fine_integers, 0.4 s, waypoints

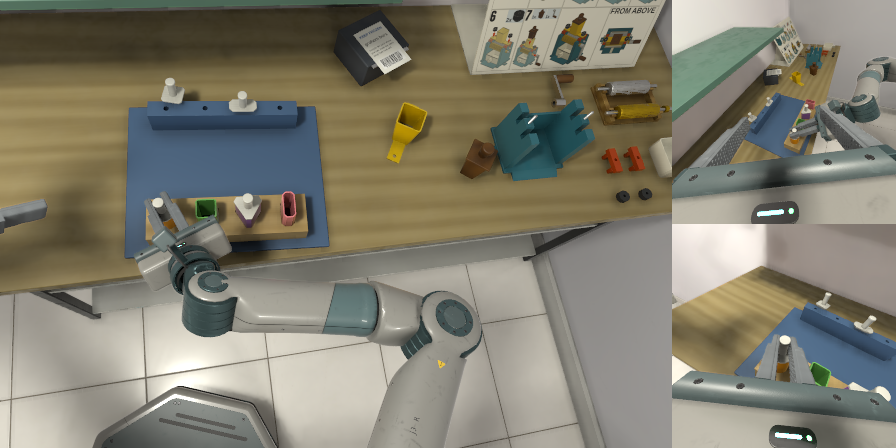R 570 129 959, 62 58 -53, 70 -72 3, 17. L 490 230 1219, 64 -57 -51, -65 -76 4, 128. Base. Camera 318 -108 1773, 34 -7 -94, 22 -96 16
56980,12896,95904,-22928,-9521,-12845,1656,48967,22984,121923,23015,-8219,12959,12800,0,0,0

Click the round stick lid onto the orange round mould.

57045,12820,95715,-23223,-9504,-12544,3252,49183,23018,121856,23015,-8212,12947,12800,10,0,0
